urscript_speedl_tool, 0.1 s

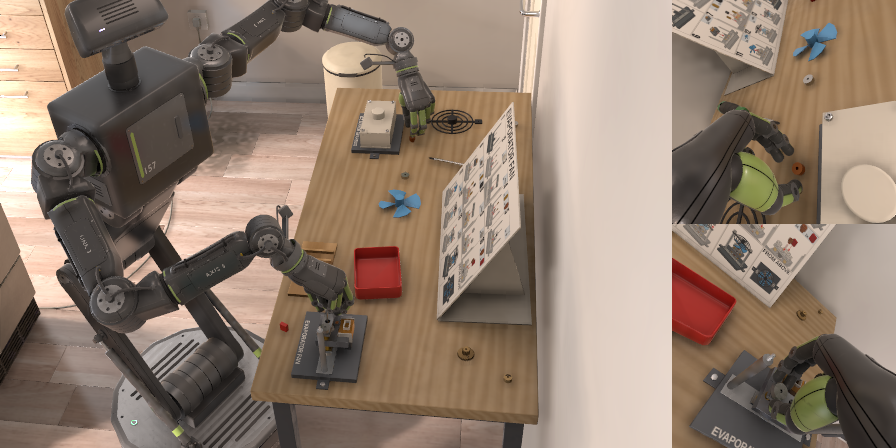R -98 1239 1185, -1 100 0, 99 1 -12, 18, tips 15 31 124, 24 65 125, 6 64 125, -10 40 62, -21 39 55. L 111 1292 1862, -1 100 0, -36 0 93, 28, tips 15 -25 124, 23 -68 125, 6 -68 125, -10 -40 66, -22 -39 60. Base. Camera 2193, -4 65 76, 100 7 0

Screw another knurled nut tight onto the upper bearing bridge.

speedl(in_tool([-0.002, -0.001, -0.005, 0.01, 0.01, -1.73]), a=5) # right
rq_move(228) # right
set_thumb([0.000, 0.000, 0.000]) # right
set_index([0.000, -0.011, 0.002]) # right
set_middle([0.000, 0.000, 0.000]) # right
set_ring([0.000, 0.000, 0.000]) # right
set_little([0.000, 0.000, 0.000]) # right
speedl(in_tool([0.000, 0.000, 0.000, 0.00, 0.00, 0.00]), a=5) # left
rq_move(181) # left
set_thumb([0.000, 0.000, 0.000]) # left
set_index([0.000, 0.000, 0.000]) # left
set_middle([0.000, 0.000, 0.000]) # left
set_ring([0.000, 0.000, 0.000]) # left
set_little([0.000, 0.000, 0.000]) # left
set_base([0.000, 0.000, 0.00])
